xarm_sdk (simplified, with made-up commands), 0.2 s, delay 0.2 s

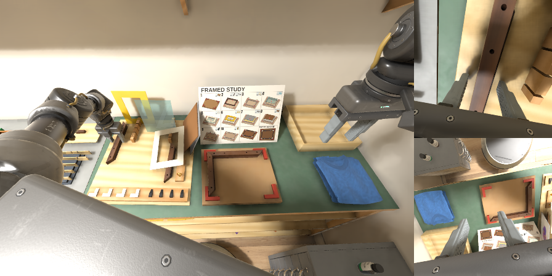R 450 -170 462, 0 0 -100, -42 91 0, 50. L 485 668 28, 0 0 -100, 34 -94 0, 50. Base. Head 20 52. Camera 122 26 763, 58 21 -79, 34 -94 0
right.set_servo_cartesian([450.5, -169.9, 461.5, 179.9, -0.3, -155.3])
right.set_gripper_position(390)
left.set_servo_cartesian([484.8, 667.8, 28.3, -179.9, 0.3, 19.8])
left.set_gripper_position(387)
base.move(0.0, 0.0, 0.0)
head.move(19.9, 52.0)

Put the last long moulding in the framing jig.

right.set_servo_cartesian([449.8, -169.9, 461.8, 180.0, -0.2, -155.3])
left.set_servo_cartesian([484.6, 668.1, 27.6, -179.9, 0.3, 19.8])
left.set_gripper_position(77)
base.move(0.0, 0.1, 0.0)
